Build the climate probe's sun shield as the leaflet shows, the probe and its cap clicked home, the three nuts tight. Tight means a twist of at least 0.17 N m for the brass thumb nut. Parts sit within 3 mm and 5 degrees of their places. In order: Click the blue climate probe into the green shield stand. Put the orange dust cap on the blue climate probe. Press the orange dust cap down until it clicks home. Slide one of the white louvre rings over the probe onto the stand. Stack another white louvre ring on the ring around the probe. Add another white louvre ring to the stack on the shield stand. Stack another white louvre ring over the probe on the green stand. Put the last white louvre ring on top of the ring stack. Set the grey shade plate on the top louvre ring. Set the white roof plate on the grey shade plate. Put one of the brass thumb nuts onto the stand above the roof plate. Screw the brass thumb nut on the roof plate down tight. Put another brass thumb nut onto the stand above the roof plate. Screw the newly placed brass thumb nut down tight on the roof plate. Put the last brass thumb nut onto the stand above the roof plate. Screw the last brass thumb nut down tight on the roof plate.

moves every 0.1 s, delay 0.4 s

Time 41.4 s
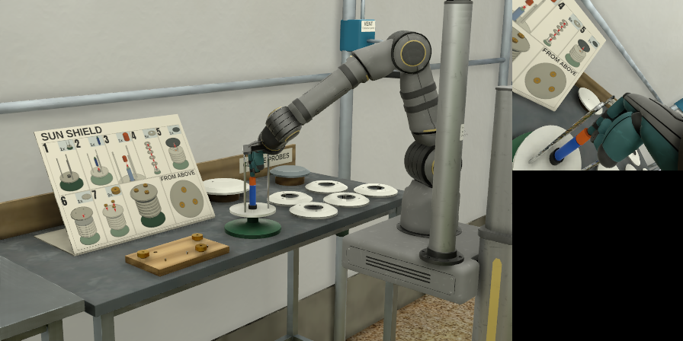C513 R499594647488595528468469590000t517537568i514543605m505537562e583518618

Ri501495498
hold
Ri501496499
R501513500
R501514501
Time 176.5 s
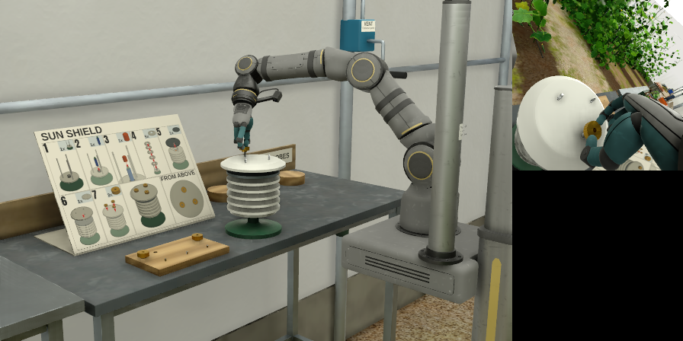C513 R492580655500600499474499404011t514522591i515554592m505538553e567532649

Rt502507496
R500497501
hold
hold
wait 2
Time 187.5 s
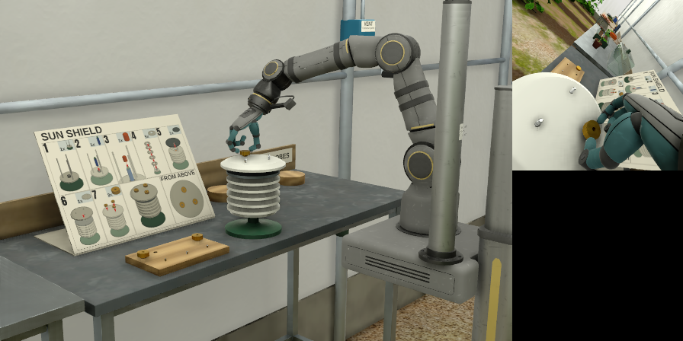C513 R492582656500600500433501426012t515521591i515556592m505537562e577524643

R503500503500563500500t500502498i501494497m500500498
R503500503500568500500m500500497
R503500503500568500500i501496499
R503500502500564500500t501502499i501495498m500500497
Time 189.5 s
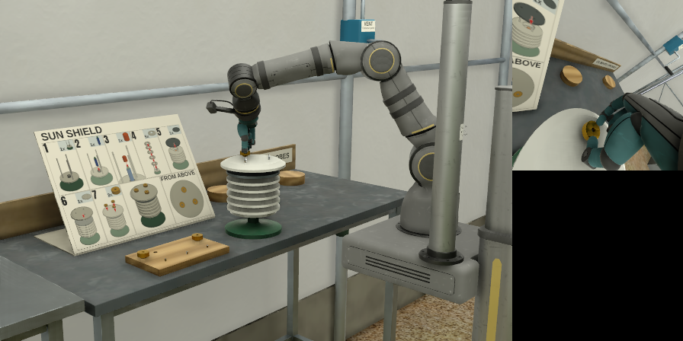C513 R494582655500600500541500591011t513522591i515555591m505537554e564527628

Rm500500505
Rt501500500m500500505
R501499501500487500500t500501500m500500504
R500500502500465500500
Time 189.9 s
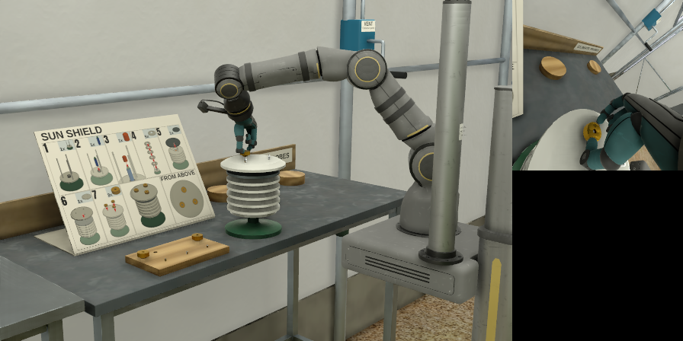C513 R494583655500600500546500589018t513517591i515560591m505536555e562528628

R501500502500445501500
R501500502500436501500
R501500502500434500500
R499500502500434500500
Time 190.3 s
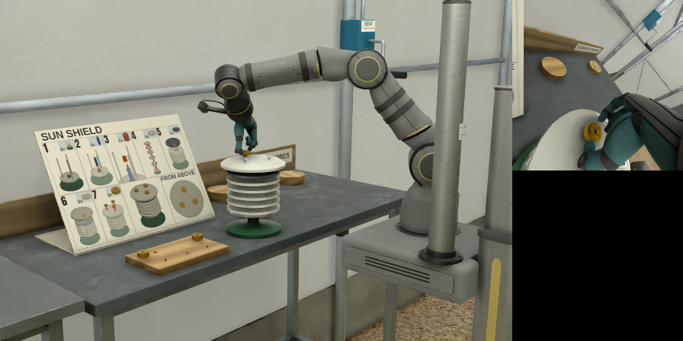C513 R494583656500600500531500595020t514516591i514562591m505536562e566526628

R499501501500437500500
R499500501500444501500
R499500502500450501500
R498499503500453501500
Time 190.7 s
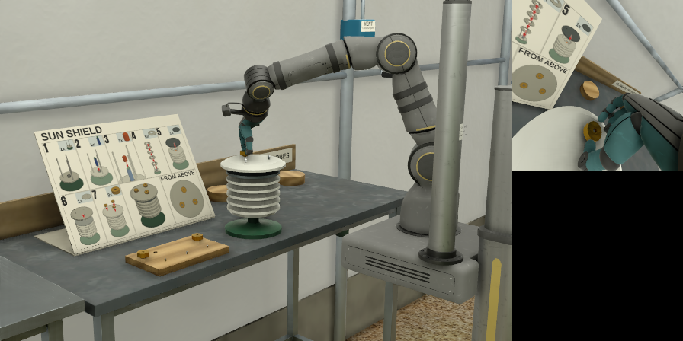C513 R494583656501600500461500592020t514516591i514562591m505536562e585518626

R498500503500453500500
R498499502500451500500
R498499500499446500500
R497499499499439501500t501502500i500498500
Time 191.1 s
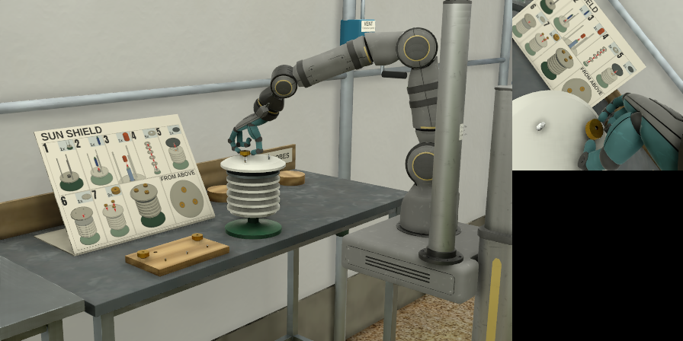C513 R494584656501600500408500539020t514516591i514562591m505536562e591516626

R497499499499435501500t501505500i500495500
R498500499499433501500
R499500500500433500500t500504500i500495500
R500500500500438500500i501495500
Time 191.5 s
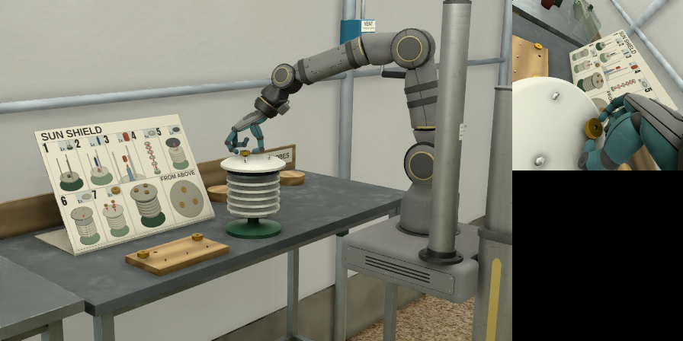C513 R493584656501600500401501484020t514517591i514562591m505536562e586518633

R501500500500475500500i500497500
R502500501500520500500t499499499i500499499
R503499502500554500500t500501498i501497498m500500499
R503499502500565500500t501504498i501494497m500500497
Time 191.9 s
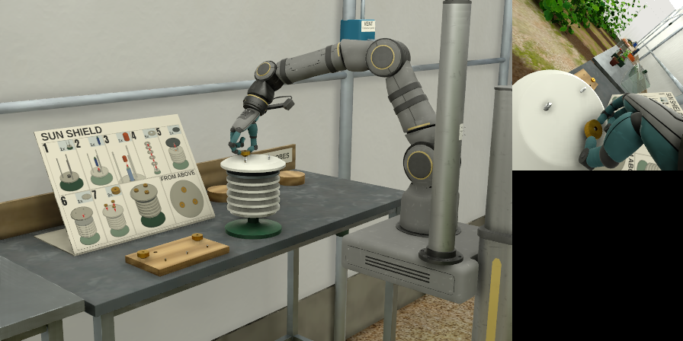C513 R492583656500600501446500416012t514521591i514556592m505536562e572528647

R502500503500568500500t501505498
R503500503500567500500t501506499i501493498m500500497
R503500502500561501500i501493498m500500497
R502499501500554501500
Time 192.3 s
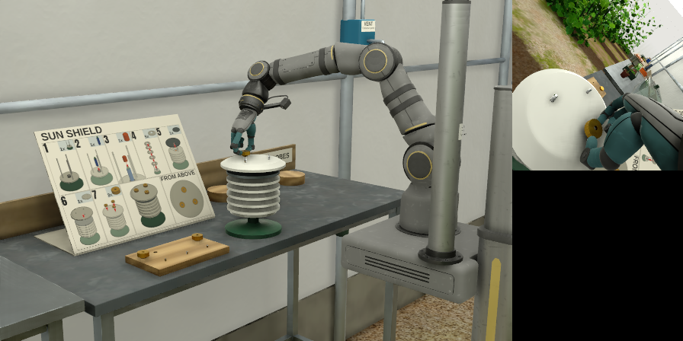C513 R492584656500600501428501430012t514522590i515555591m505536561e580522640

R502500500500550501500m500500497
R501500500500548501500t501505498
R501500500500548501500
R501500500500550501500m500500498
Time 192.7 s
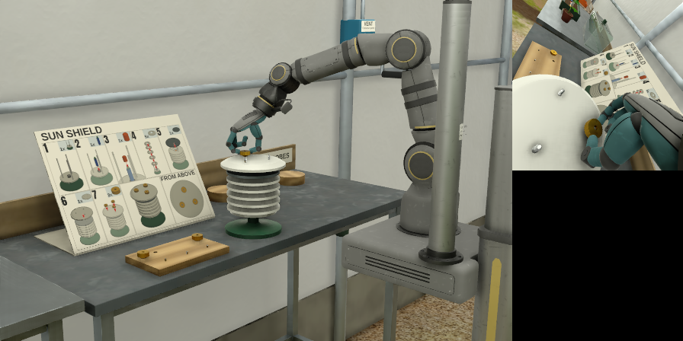C513 R493584656501600500401501511010t514523590i515555591m505536557e589517628

R500500500501557500500
R500500500501563500500
R499499500502566501500m500501499
R499500500502567501500t501503499i501496499
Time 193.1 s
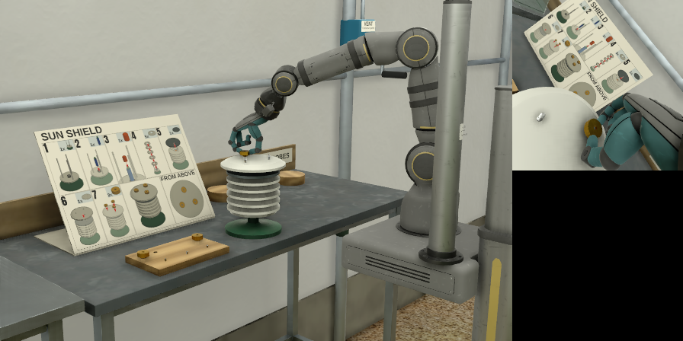C513 R494584656501600499419501559010t514523590i515554591m505536555e589516626

R499500500501567500500t500501500i500499500m500500501
R499500501501550500500t501500500i500501500m500499501
R499500502500507500500t501499499i500502499
R500500503500465500500t501498499i500502499
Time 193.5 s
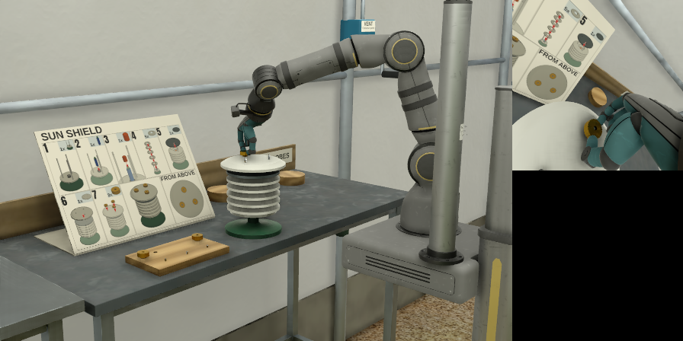C513 R495584656500600499484501599010t513523591i515554591m505537553e576521627

R500499504500441500500t501497500i500503500
R500499503501435500500t500495500i499505500m500500502
R500500502500433500500t500495499m500500505
R500500502500435500500m500500505
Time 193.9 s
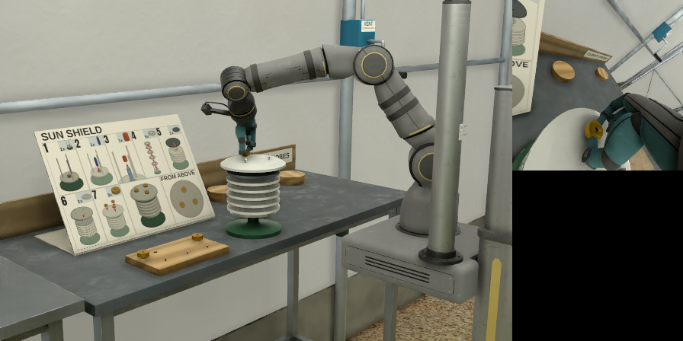C513 R494584655500600500525500597012t512521591i515556591m505536554e570523627

R500499502500441500500t501500500m500500505
R499498502500448501500m500500504
R499499502500452501500
R499499502500453501500t500501500
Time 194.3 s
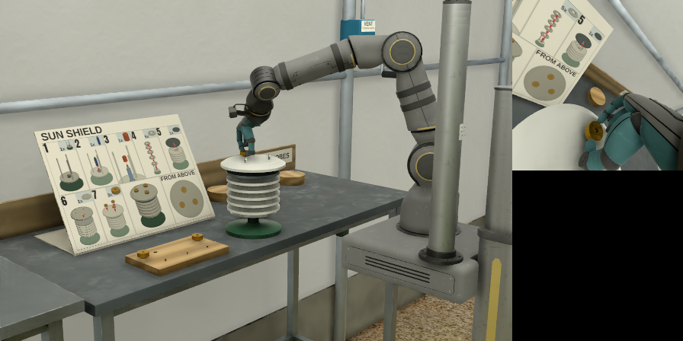C513 R494584656501600500447501585020t513516590i514561591m505536557e587517626

R498499501500452501500
R498499500500447500500
R497499500500440501500t500501500i500499500
R498499500499435501500t500505500i500495500
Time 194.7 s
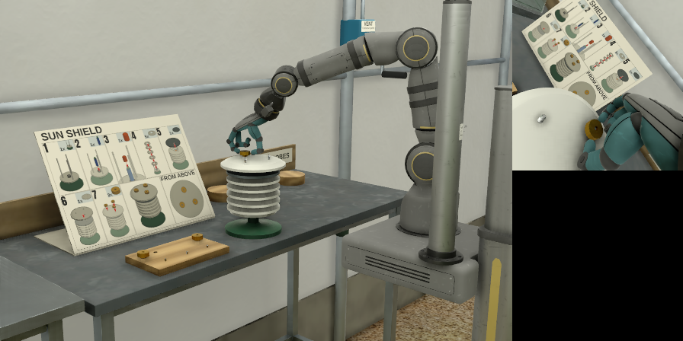C513 R494584656501600500406501535020t514516590i514561591m505536562e591516627

R498499499499433501500
R499500499499433500500i500495500
R500500499500435500500t500502500i500495500
R501501501500467500500t500502500i500498500
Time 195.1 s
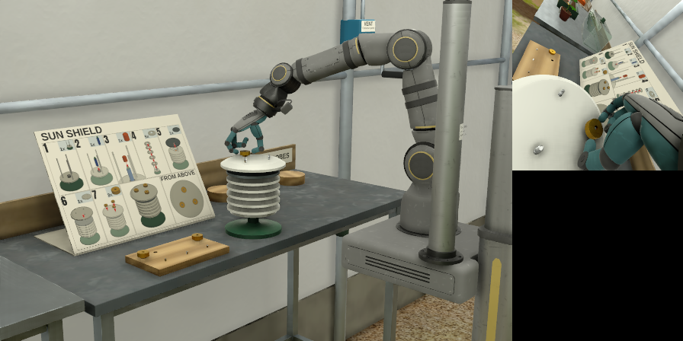C513 R493584656501600501405501468018t514517590i514561591m505536562e583519636

R501500501500512500500t500498500
R502500502500549500500t500501499i500497498m500500499
R503499502500564500500t500504498i501494497m500500497
R503500503500567500500t501505498i501494497
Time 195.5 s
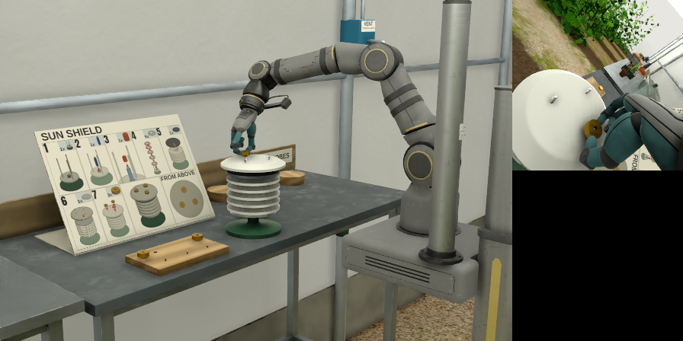C513 R492584656500600500462500408011t514522591i514556592m505536562e570529648

R503499502500568500500t501506498i501493498m500500497
R503499502500563501500m500500497
R503499501500555501500
R502499501500549501500m500500497
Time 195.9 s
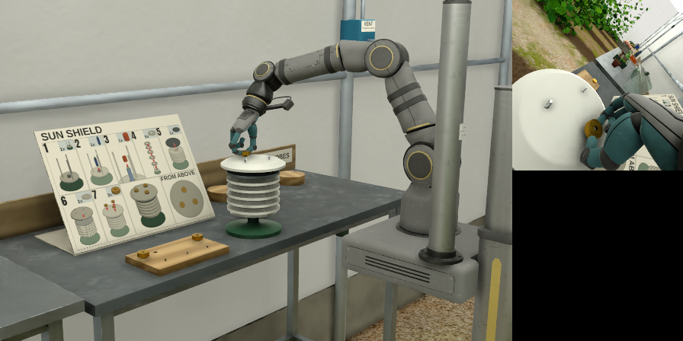C513 R492584656500600501418501443010t513522590i515555591m505536560e582520637

R501500500500547501500i501492497
R501500500500547501500
R501500500500549501500m500501498
R500499500501555501500
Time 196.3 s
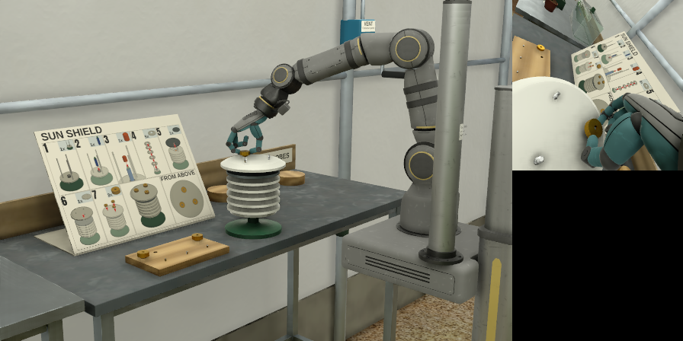C513 R493584656501600500401501515010t514523590i515555591m505536557e590516627

R500499500501561501500
R499499500501566501500
R499499500501567501500t501504498i501495498m500501499
R499500500501567500500t500502499i500498499m500500499
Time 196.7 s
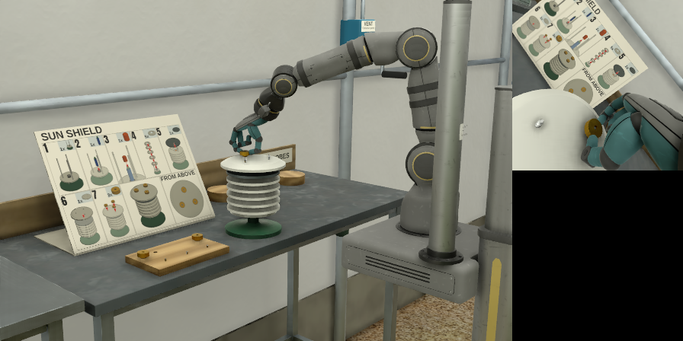C513 R494584656501600499427501568010t514523590i515555591m505537554e588517626

R499500501501560500500t501500500i500501500m500500501
R499500502501521500500t501499499i500502500m500499501
R500500503501477500500t501498500i500502500
R501499504500445500500t501497500i500502500
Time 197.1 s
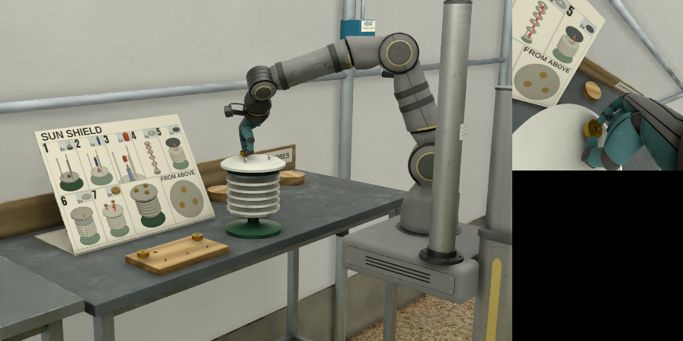C513 R494584655500600499509501600011t513522591i515554591m505538553e572522627

R501499503500435500500t500495500i499505500m500500501
R500499502500433500500t500495500m500500504
R500499501500434500500t500496499m500500505
R499499501500440501500t501500500m500500505
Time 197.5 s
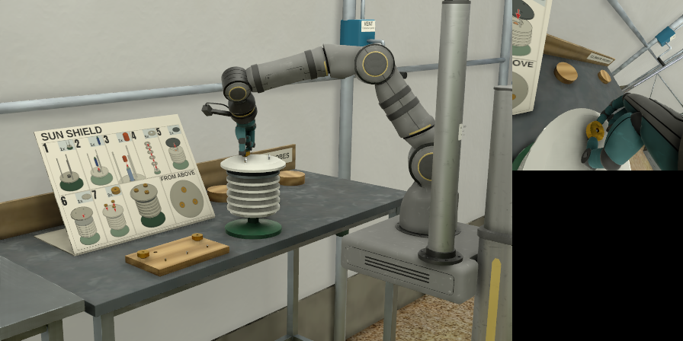C513 R494584656500600500513500599014t513520591i514556592m505537554e573522627

R499499502500446501500m500500504
R499499502500451501500t500502500m500500503
R499499502500453501500
R499499502500454501500m500500501
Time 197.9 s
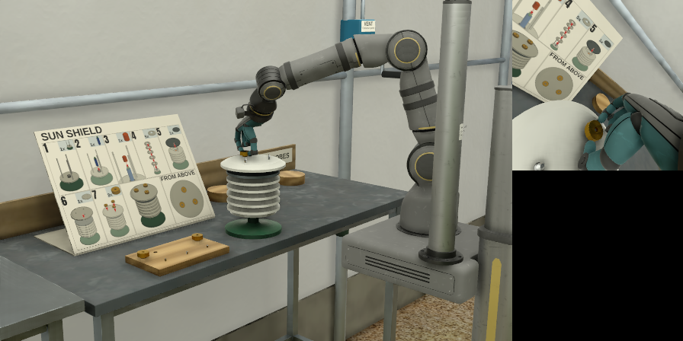C513 R494584656501600500429501571021t513515591i514561592m505537559e588517626

R498499501500451501500
R498499500500444500500
R497499500499437500500t501504500i501495500
R498499500499434500500t501505500
